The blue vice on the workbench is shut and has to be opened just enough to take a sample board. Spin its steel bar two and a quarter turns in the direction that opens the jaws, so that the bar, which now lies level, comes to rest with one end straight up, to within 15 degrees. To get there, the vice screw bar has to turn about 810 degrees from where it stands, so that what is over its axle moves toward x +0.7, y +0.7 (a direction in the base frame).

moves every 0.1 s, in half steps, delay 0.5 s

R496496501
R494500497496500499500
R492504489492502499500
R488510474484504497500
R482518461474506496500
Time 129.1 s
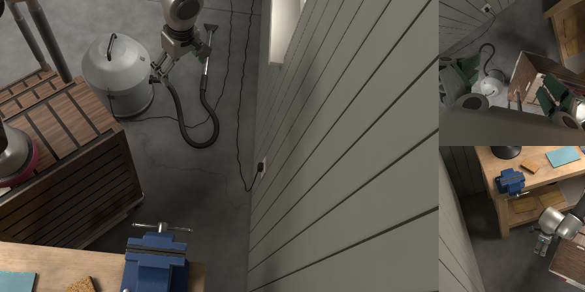C564 R497708406501600500423501436112

R478524452468508495500
R476524447464508496500
R475524445464508496500
R477526445464508494478
R477524443464508494500
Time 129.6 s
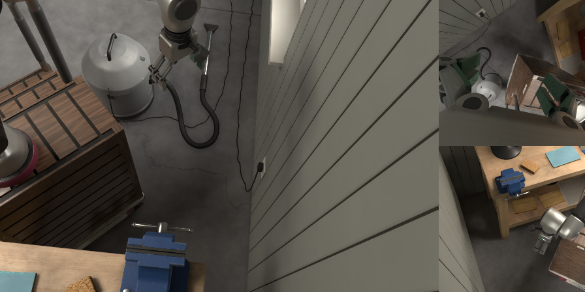C564 R495710401502600492422496438112

R477524443462508496460
R477524445462508496460
R477524445462508496460
R477524445464506496471
R477524445464506494464
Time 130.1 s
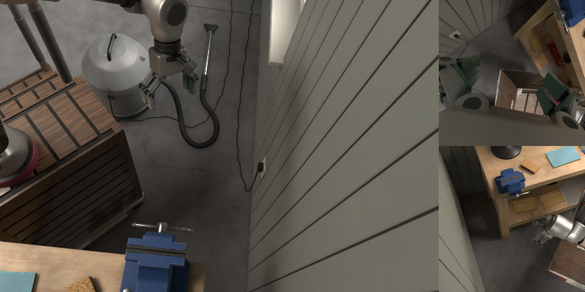C564 R489718387504592461417481448112

R477524445464508494500
R479524446464508496471
R481522444464508496500
R481522444464508496500
R481522446464508496500
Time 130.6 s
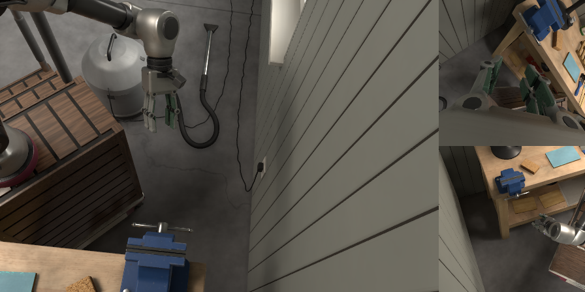C564 R484725372503574433413469462040

R481522446464508494500
R481522444464506494500
R483520444464506496500
R487520445464508496500
R491518446466508496500
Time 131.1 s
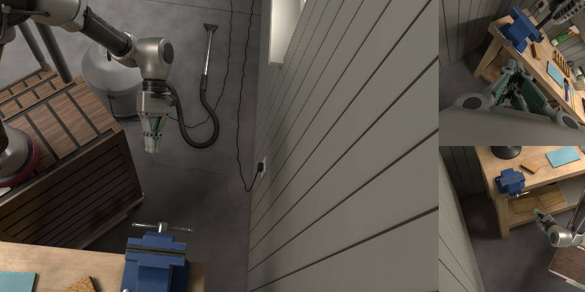C564 R479732357499549413409463480000

R494514450470506495500
R499510459474506496500
R503504472480504497500
R505500483488502498500
R501498492494500499500
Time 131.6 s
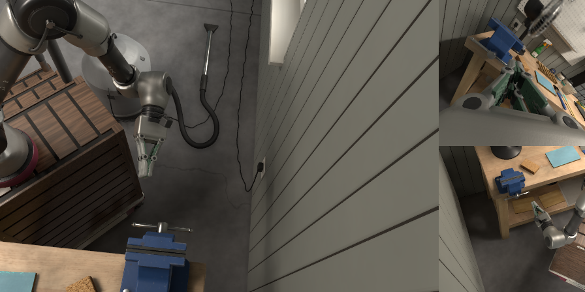C564 R475739341494518402407463499000

R498496498
hold
hold
hold
hold
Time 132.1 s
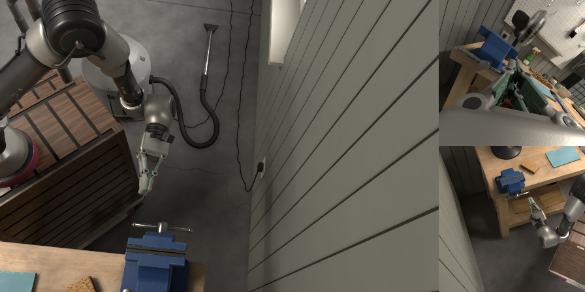C564 R476741333490501400406466509000

hold
R496496501
hold
R496496499
R496496499
hold
R500496498
R510498489
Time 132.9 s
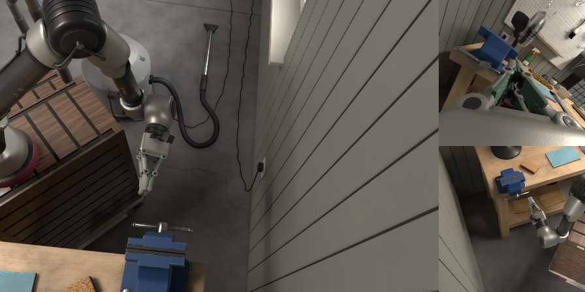C564 R476741332490500400406466509000

R524500480
R538500468
R546500457500500500500
R549502451
R547502449
R545502449
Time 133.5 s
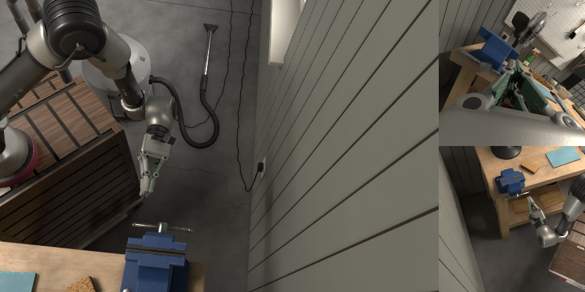C564 R477741331490500400406466509000

R541504450
R534508455
R526510464
R522516479
R520524489
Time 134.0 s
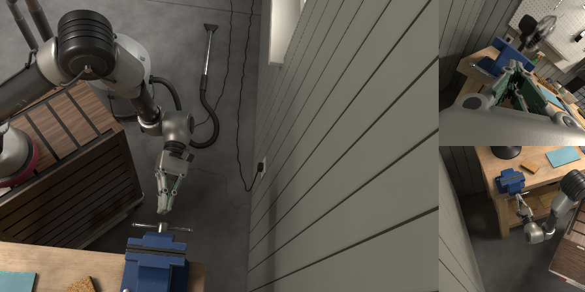C564 R490742318490500401407466510000

R517532497
R512542498
R504550501
R493556503
R475564504
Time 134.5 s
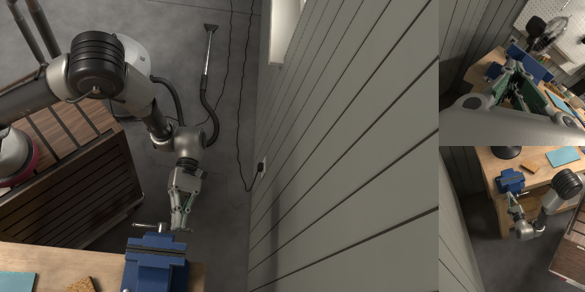C564 R499747309490500401407466509000

R457560505
R438546508
R428528508
R421504509
R424482508
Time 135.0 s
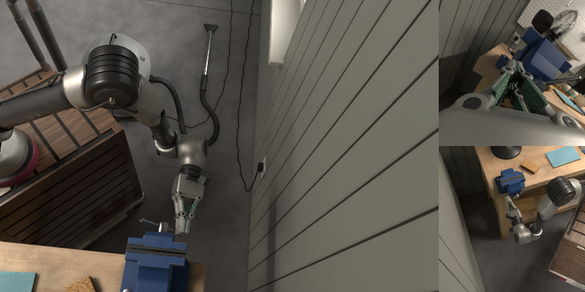C564 R501757309490500400407465509000

R428458508500502500500
R434438507
R461424504
R488420502
R512420500
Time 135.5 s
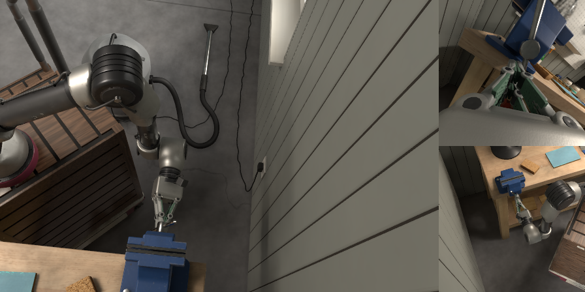C564 R485767311492500400407465508000

R535426500
R553444497
R565462497
R572486496
R572508496
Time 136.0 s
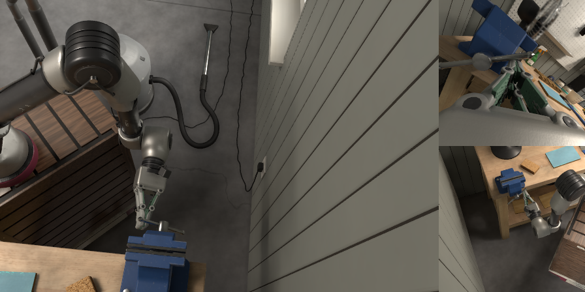C564 R474751312491500400407465509000

R568530495
R563550496
R541568499
R514574500
R489576502
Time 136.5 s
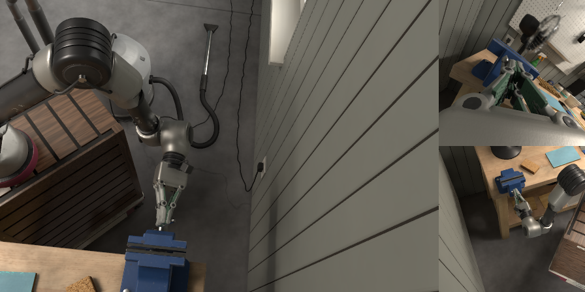C564 R490742311489500401407465510000

R467574505
R444558507
R430540509
R422516507
R422492507
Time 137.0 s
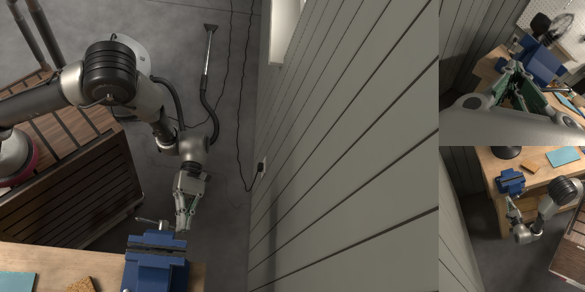C564 R501757310490499401407465510000

R426470508
R426450508
R444430505
R475422504
R502420502
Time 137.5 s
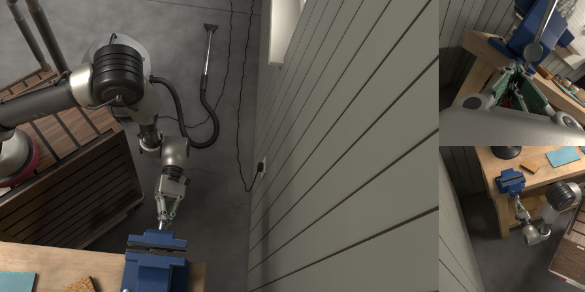C564 R486767312491500400406466508000

R522420500
R545434497
R560452496
R570476495
R574498494
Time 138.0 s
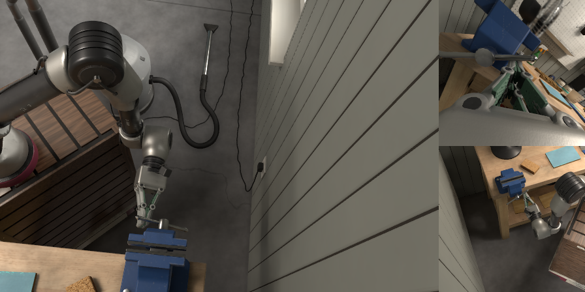C564 R474755314491501400407465508000

R572520496
R567540497
R553562497
R527572498
R500576502
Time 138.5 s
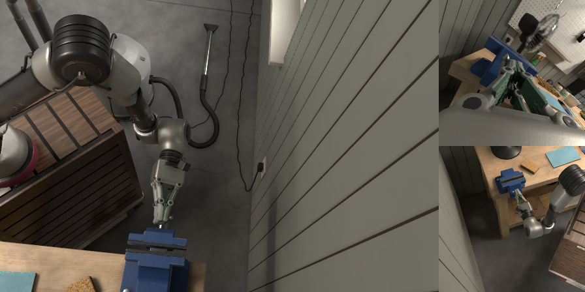C564 R487741313490500401407465509000

R481572503
R469560503
R465540504
R471522503
R479510503
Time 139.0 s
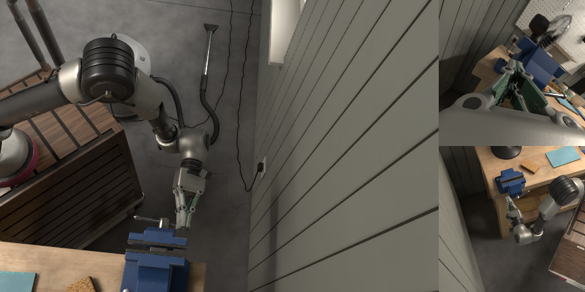C564 R501754312490499401407465510000

hold
hold
hold
R498496514
R501498531500500500540
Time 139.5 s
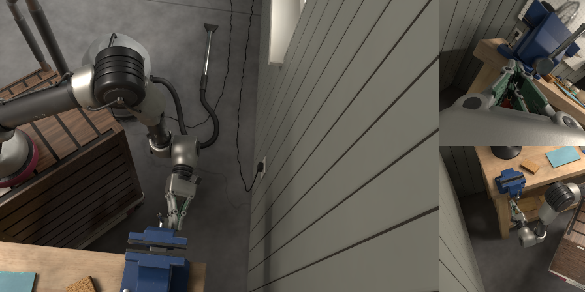C564 R495767313491499400407466509000

R503498553500500500540
R505496570500500500540
R505496578500500500540
R504496576500502500540
R504496563500502498540
R502496549500500498540
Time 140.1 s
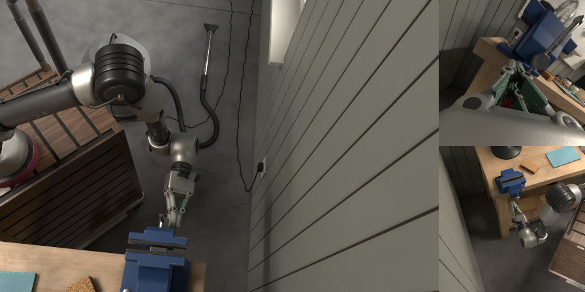C564 R495767316491500400407465509000

R501498533500500500540
R499498520500500500540
R499496508500500500527
hold
hold
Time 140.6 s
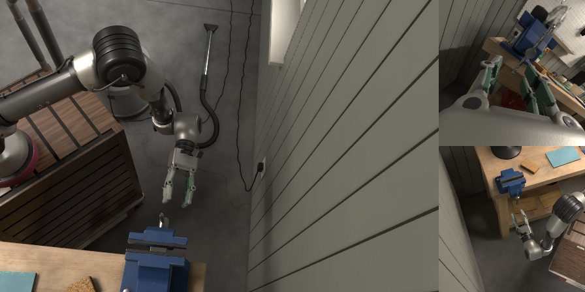C564 R496767335490500400407466509050

hold
hold
hold
hold
hold
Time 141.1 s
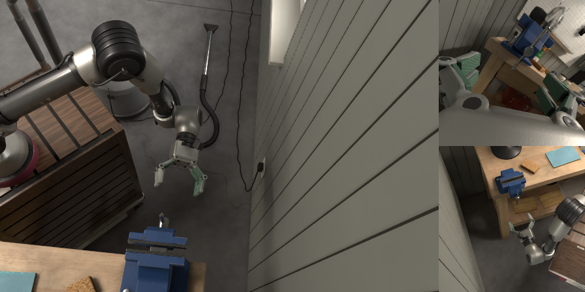C564 R497767340490500400407465509112

hold
hold
hold
hold
hold
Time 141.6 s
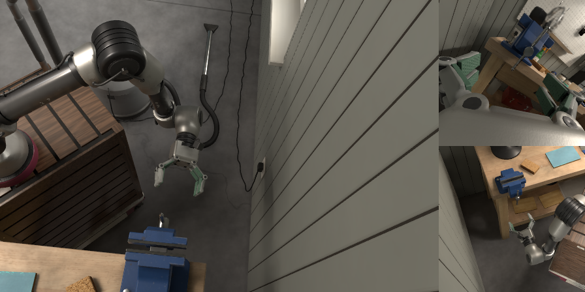C564 R497767340490500400407466509112

hold
hold
hold
hold
hold
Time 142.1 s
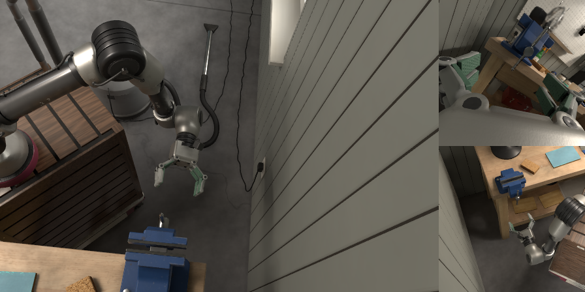C564 R497767340490500400407466509112

done
